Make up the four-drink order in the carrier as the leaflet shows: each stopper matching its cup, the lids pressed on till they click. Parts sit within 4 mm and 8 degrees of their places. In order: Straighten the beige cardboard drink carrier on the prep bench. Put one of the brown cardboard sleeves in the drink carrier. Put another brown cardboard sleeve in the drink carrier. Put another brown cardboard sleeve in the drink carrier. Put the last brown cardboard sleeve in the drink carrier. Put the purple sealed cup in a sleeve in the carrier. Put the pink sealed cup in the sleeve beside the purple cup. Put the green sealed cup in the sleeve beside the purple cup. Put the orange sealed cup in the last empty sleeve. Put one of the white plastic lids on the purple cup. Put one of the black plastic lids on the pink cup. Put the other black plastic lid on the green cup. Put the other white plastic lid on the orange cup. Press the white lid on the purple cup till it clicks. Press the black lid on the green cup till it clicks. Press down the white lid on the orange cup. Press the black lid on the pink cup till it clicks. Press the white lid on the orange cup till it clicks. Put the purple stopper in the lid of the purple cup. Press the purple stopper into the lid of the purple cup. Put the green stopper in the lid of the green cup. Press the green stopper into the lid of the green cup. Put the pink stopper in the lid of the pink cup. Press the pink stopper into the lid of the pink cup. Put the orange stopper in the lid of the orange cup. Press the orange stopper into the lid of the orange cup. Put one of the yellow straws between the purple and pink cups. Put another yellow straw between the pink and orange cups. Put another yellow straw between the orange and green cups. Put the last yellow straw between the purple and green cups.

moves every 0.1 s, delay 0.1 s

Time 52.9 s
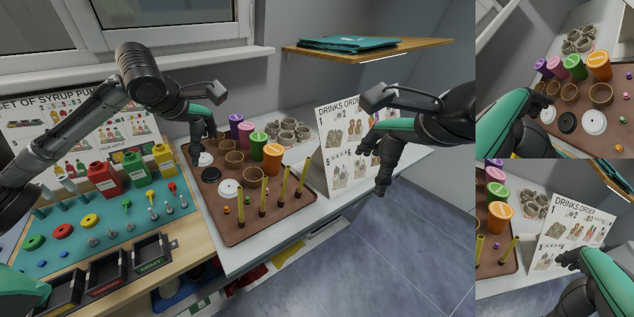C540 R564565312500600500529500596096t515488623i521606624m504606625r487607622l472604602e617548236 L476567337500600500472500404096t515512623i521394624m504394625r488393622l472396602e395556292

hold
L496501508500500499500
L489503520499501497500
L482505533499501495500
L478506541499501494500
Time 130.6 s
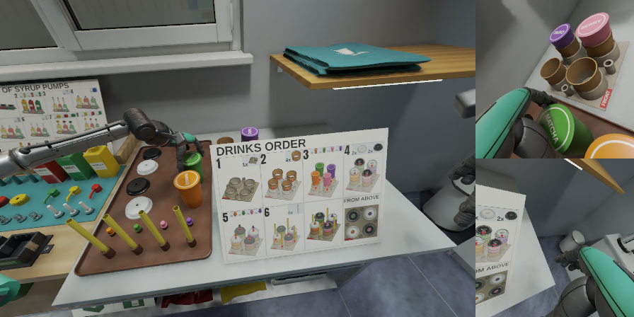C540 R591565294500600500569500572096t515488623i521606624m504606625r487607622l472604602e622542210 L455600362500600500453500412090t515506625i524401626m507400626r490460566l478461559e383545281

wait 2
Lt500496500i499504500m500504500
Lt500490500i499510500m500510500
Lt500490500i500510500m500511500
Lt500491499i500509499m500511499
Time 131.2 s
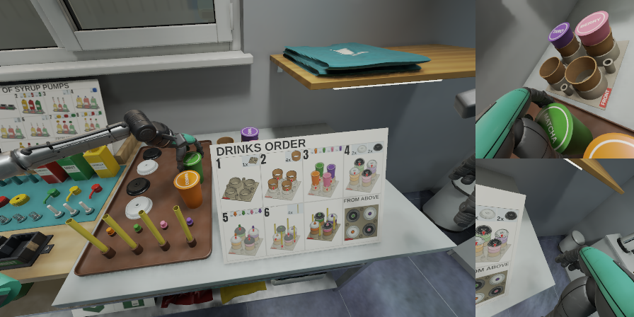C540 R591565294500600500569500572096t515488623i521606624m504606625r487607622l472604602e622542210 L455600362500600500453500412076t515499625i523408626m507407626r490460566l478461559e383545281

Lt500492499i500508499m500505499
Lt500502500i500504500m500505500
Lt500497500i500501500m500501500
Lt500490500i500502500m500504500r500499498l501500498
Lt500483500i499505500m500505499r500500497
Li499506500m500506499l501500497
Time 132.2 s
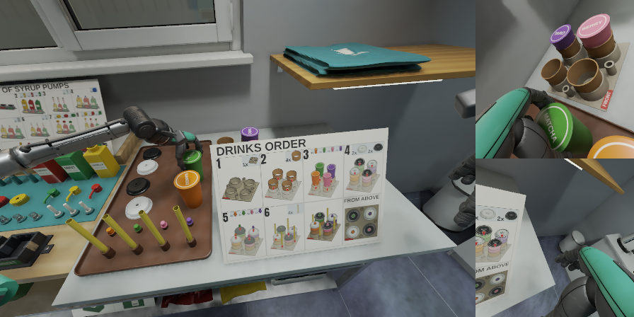C540 R591565293501600500569500572096t515488623i521606624m504606625r487607622l472604602e622542210 L455597362500600500453500412064t515493625i524414625m507414625r491460562l479461556e383544281

L519452523
L521453527r499500497l500499498
L524462531
L528475537500500499500
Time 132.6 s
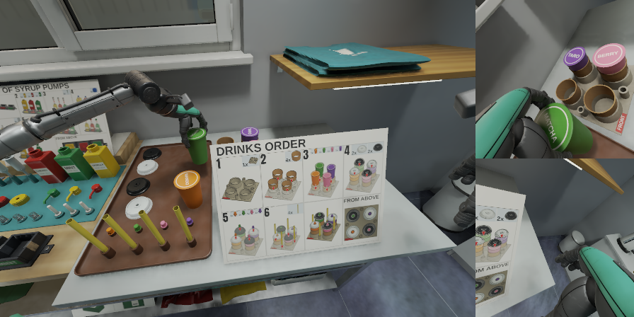C540 R591565294501600500569499572096t515488623i521606624m504606625r487607622l472604602e622542210 L462579371500600500453500412064t515493624i524414625m507414625r490460559l479460554e391542291

L532488542r500499499l500499498e544495534
L533496544e548494532
L531503541
L526510533r500499499l500499499
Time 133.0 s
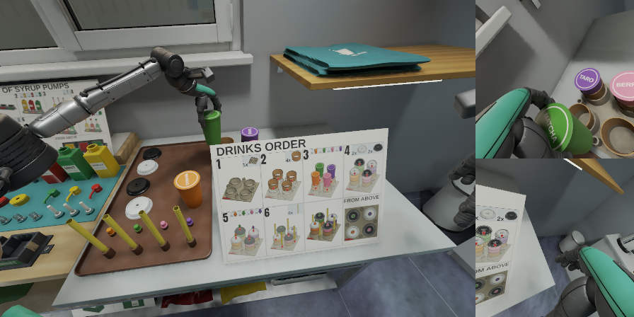C540 R591565294501600500569499572096t515488623i521606624m504606625r487607622l472604602e622542210 L474572388500600499453500412064t516493624i524414625m507414625r490459557l478459551e408540304

L517511522
L507506510
Lt500485499r500498499
L499499499500500500500
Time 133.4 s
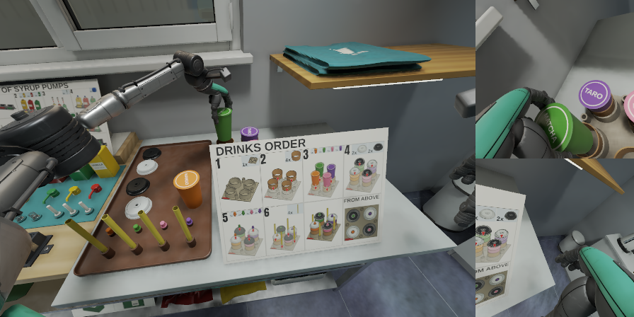C540 R591565293500600500569500572096t515488623i521606624m504606625r487607622l472604602e622542210 L482575398500600500453500412064t516493624i524414625m507414625r490459556l478458551e420540309

hold
hold
hold
L501510500502500500500
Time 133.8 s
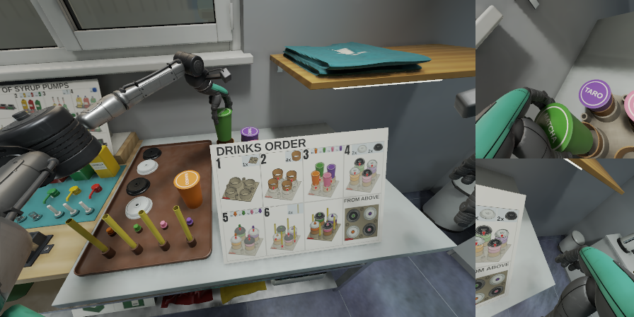C540 R591565293500600500569500572096t515488623i521606624m504606625r487607622l472604602e622542210 L482576398500600500453500412064t515493624i524414625m507414625r490457556l478458550e421540309

L501523500503500500500
L501537500
L500541501
L500538500
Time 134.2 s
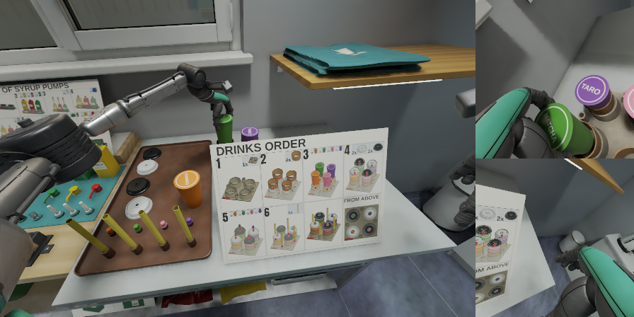C540 R591565293500600500569500572096t515488623i521606624m504606625r487607622l472604602e622542210 L482584398500600502453502412064t515493624i524414625m507414625r490457556l478458550e420544309

L500530499e500509499
L500521499
L499514499
L500507499
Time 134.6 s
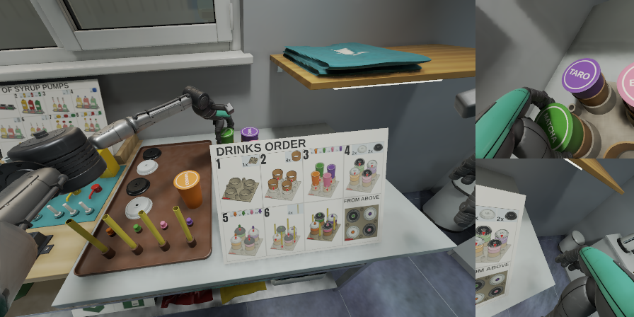C540 R591565294501600500569500572096t515488623i521606624m504606625r487607622l472604602e622542210 L482598398500600502452502412064t515493624i524414625m507414625r490457556l478458550e420549308

hold
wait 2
L500501500t500492500i500504500m500504500
Lt500501500i500501500m500501500
Li500499500m500499500
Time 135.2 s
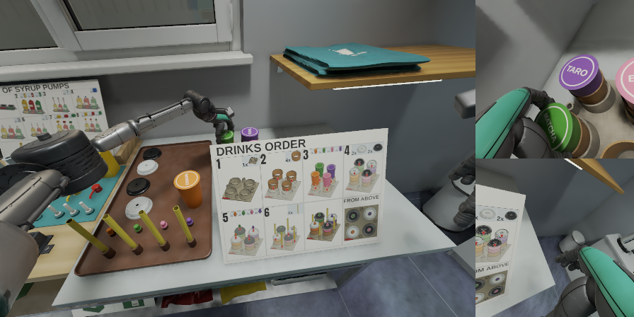C540 R591565294500600500569500572096t515488623i521606624m504606625r487607622l472604602e622542210 L482600398500600502453502412064t515493624i524414625m507414626r490457556l478458550e420550308

Lt500501500i500498500m500498500
L499500500t500502500i500497500m500498500
Lt500503500i500497500m500497500
Lt500508500i500492500m500492500r500502504l500502503
Lt500510500i500490500m500489500r500501504l500501503
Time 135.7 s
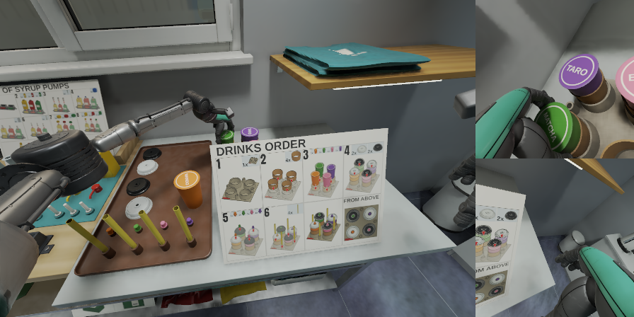C540 R591565294500600500569500572096t515488623i521606624m504606625r487607622l472604602e622542210 L482600398500600502452502412070t515496624i524411625m507411625r490457556l478458550e420550308

Lr500502507l501502506
Lt500503500l501501503
Lr500500503
Lr500500502l500500502
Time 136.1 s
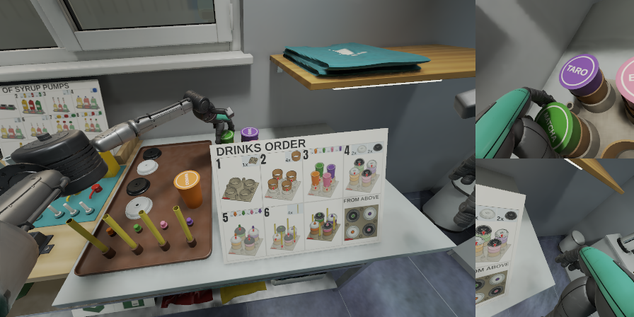C540 R591565294500600500569500572096t515488623i521606624m504606625r487607622l472604602e622542210 L482600398500600502452502412090t515506624i524401625m507401626r490459563l479460556e420550308

L500491498r500500502
L499476495
L494465485500499500500r500500502l500500502
L487465469
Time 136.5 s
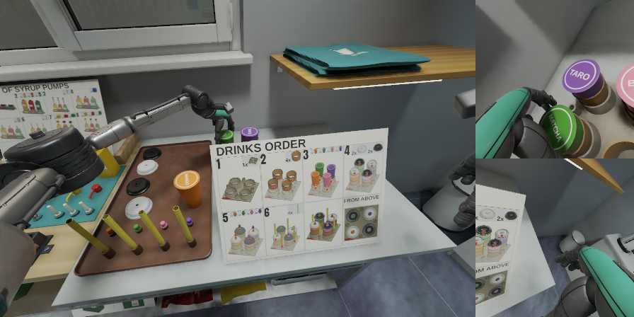C540 R591565294500600500569500572096t515488623i521606624m504606625r487607622l472604602e622542210 L482594397500600502453502412090t515506624i524401625m507401625r490459565l478460558e419549308

L482473456500498500500
L479483450e455490474
L479491447499498500500
L478496446498497500500
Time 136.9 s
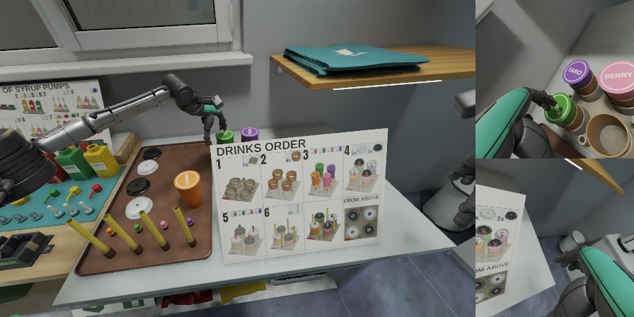C540 R591565294500600500569500572096t515488623i521606624m504606625r487607622l472604602e623542210 L475585380500600503455503411090t515506624i524401625m507401625r490459566l478460559e403545301

L479500446498497501500
L478502446498497501500l501501500
L479503446498497500500
L478504446498497500500
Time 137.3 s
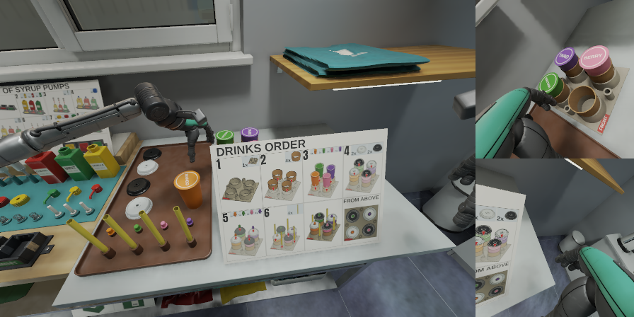C540 R591565294500600500569500572096t515488623i521606624m504606625r487607622l472604602e622542210 L466585358500600502459502409090t515506624i524401625m507401625r490459566l479461559e388543287

L480509450
L484516458
L489516472
L495509487
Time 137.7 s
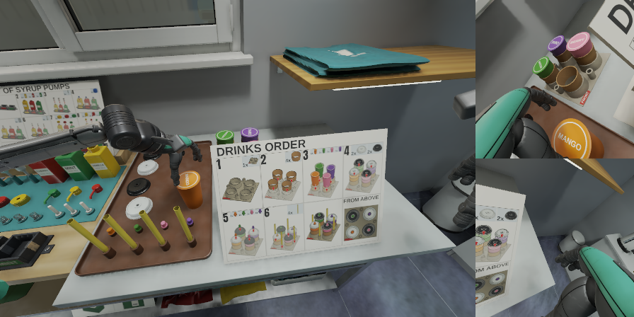C540 R592565294500600500569500572096t515488623i521606624m504606625r487607622l472604602e623542210 L458589339500600501461501408090t515506624i524401625m507401625r490459566l479461559e377540272

hold
hold
L500500500
L500500500500499500500
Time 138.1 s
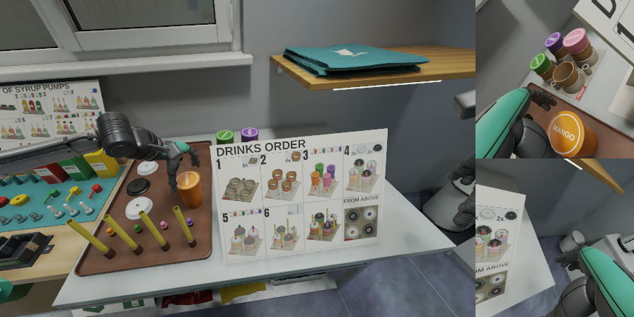C540 R591565294500600500569500572096t515488623i521606624m504606625r487607622l472604602e622542210 L457591337500600500461500408090t515506624i524401625m507401625r490459566l479461559e376539268

L500502500
L499513500
L499523501
L499525500
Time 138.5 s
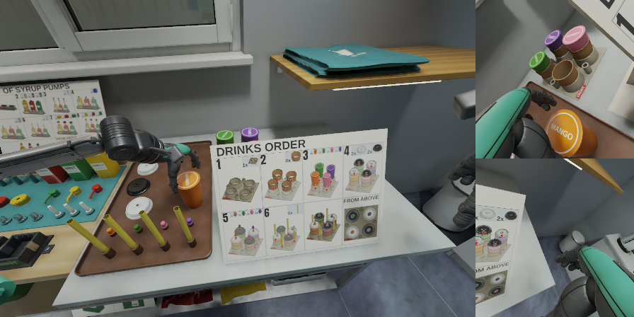C540 R591565294500600500569500572096t515488623i521606624m504606625r487607622l472604602e622542210 L457594337500600500462500408090t515506624i524401625m507401625r490459566l479461559e376540269

L500519500
L500510500
hold
L500500500
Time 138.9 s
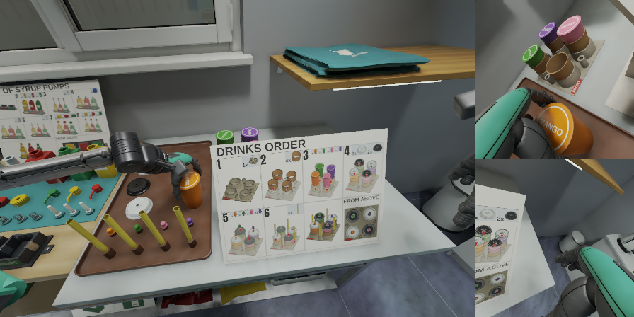C540 R591565294500600500569500572096t515488623i521606624m504606625r487607622l472604602e622542210 L457601337500600500462500408090t515506624i524401625m507401625r490459566l479461559e376541269

hold
Lt500497500i500503500m500502500
Lt500492500i500508500m500508500
Lt500488500i500512500m500512500
Lt500489500i500511500m500512500
Lt500499500i500501500m499500500
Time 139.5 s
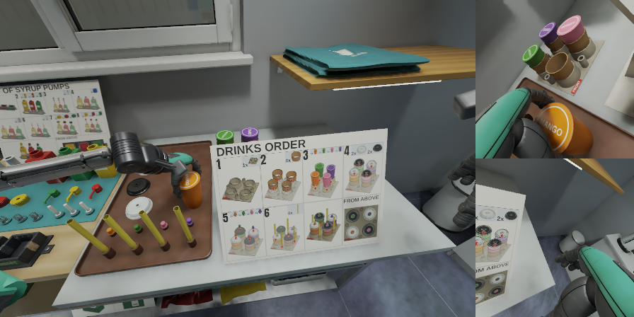C540 R591565294500600500569500572096t515488623i521606624m504606625r487607622l472604602e622542210 L457601337500600500462500408070t515496625i524411625m507410626r490459566l479461559e376541269

Lt500496500i500501500m499500500r500500499
Lt500490500i499503500m500502499r500500497l500500498
Lt501484500i499507500m500508499l501500497
Lr500500497
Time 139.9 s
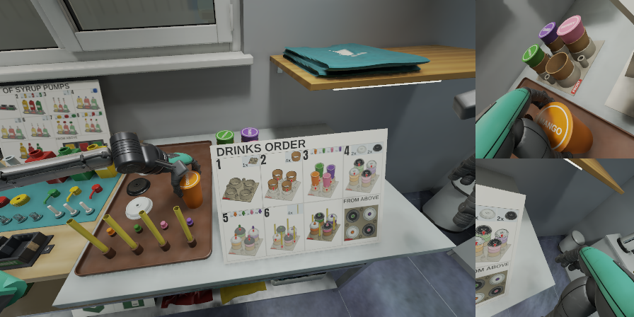C540 R591565294501600500569500572096t515488623i521606624m504606625r487607622l472604602e622542210 L457601337500600500462500408065t515493625i524413625m506413625r490459564l479461558e376541269

Lt501486499i500509500m500507499r500500497l501500497
L500497500
L503485503r499500497l500500498
L507471508r499500497l500500498
L514463517500502500500
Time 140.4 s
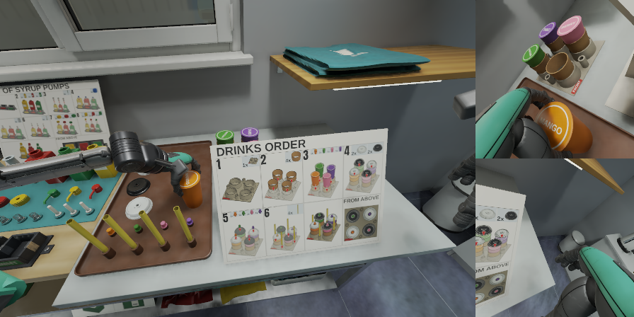C540 R591565294501600500569500572096t515488623i521606624m504606625r487607622l472604602e622542210 L457599338500600500462500408063t515492625i524413626m506414625r490460561l480461555e376541269

L521460525500503500500r500499497l500499498
L525461530500504500500e521499536
L526462531500505500500
L526465532500506500500r500499499l500499499
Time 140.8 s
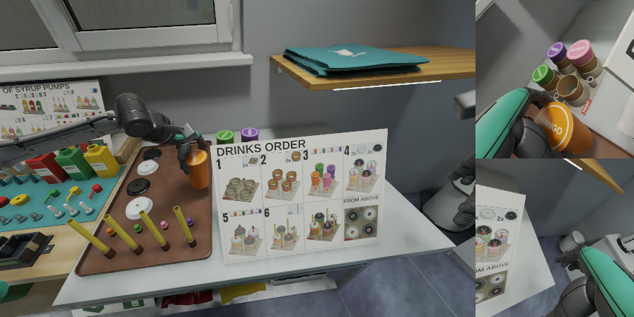C540 R591565294501600500569499572096t515488623i521606624m504606625r487607622l472604602e622542210 L465584347500600500458500409063t515492625i524413626m506414625r490459558l479460552e382542280

L528470533500506499500
L530482536501506499500
L531494539501506500500r500499499l500499499
L528505534501505500500
